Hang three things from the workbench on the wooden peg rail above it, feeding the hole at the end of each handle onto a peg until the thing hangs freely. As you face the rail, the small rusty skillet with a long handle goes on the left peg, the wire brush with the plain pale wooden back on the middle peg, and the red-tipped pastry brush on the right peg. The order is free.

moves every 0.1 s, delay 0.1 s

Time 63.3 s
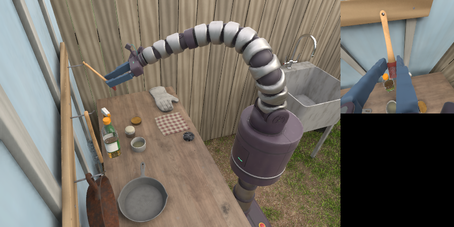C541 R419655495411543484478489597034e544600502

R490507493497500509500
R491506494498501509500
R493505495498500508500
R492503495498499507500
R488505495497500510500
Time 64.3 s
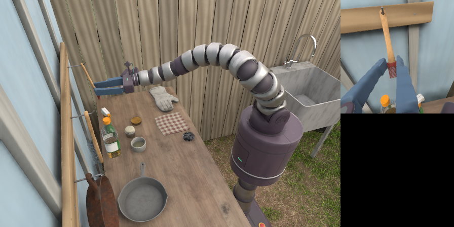C541 R402662489402503481481495598034e528630496

R488499494497500506500
R489498495498501505500e484512488
R491498495499501504500
R494498495499500502500
hold
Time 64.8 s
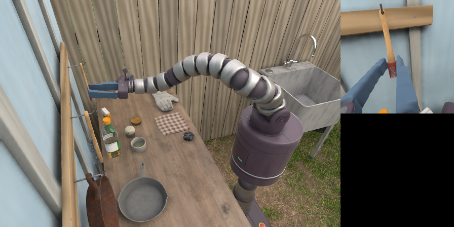C541 R396663487402490482482497598034e521637491

R500498497
hold
hold
R501498498500500500514
hold
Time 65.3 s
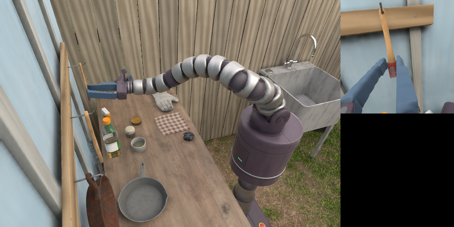C541 R395663486402490482482498598034e520638490

hold
hold
R504497500
R513498504e507494514
R523500507e514491525
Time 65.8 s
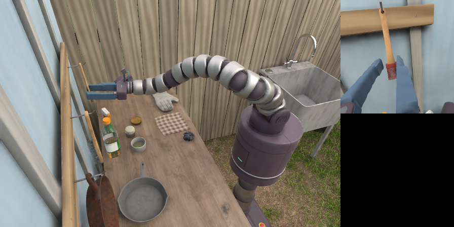C541 R395663486402490482482498598048e520638489

R535501508e522488535
R544501507e529488540
R549501508500497500500e534491541
R547500509e534495538
R538500507e527498529
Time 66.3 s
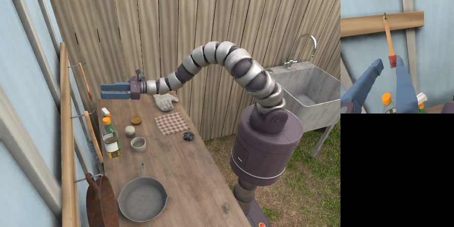C541 R414665491402490485485499599048e535633506

R527500505
R515499502
R506499501
hold
hold
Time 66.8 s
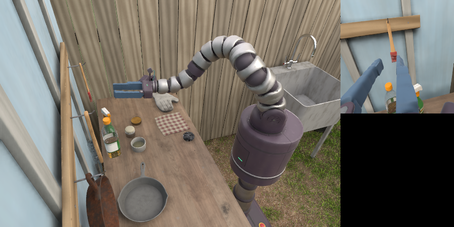C541 R426666493402490483483498598048e545633515

hold
hold
hold
hold
hold
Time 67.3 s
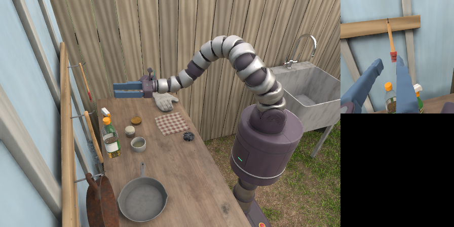C541 R426666493402490482482498598048e545632515

hold
hold
hold
hold
hold
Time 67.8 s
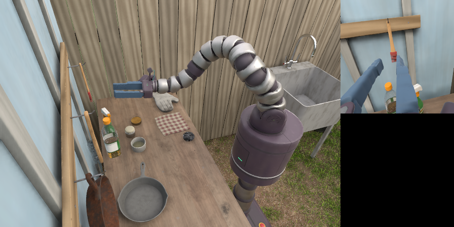C541 R426666493402490482482498598048e545632515

done
